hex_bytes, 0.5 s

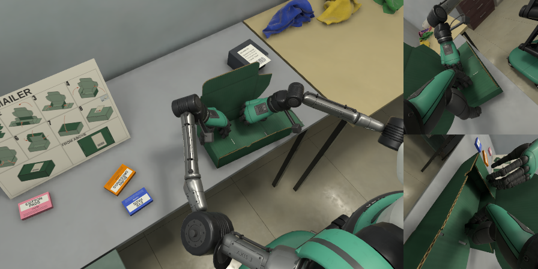R 197 957 647, -8 93 37, -95 4 -30, 0, tips 18 42 123, 19 56 126, 5 49 123, -12 47 119, -26 49 108. L 58 886 532, -9 99 -5, -89 -10 -45, 60, tips 15 -9 124, 21 -85 125, 4 -84 125, -12 -84 122, -27 -87 109. Base. Camera 1777, 2 85 52, 100 -2 0

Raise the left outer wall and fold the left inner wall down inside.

800800800800800800FFF8008008008008008008008008008008008008008008007DE79C9639057F98C38EC8057517F680185E7FF7FE8647F980087C801802888801800800800
